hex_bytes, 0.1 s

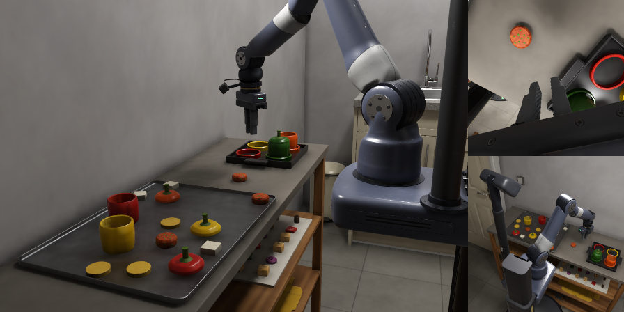R 46 317 1373, 0 100 0, -48 0 88, 17. Base. Camera 461, -1 28 96, 100 3 0

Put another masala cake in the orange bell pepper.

7FD7F97FB800800800DF7800800800
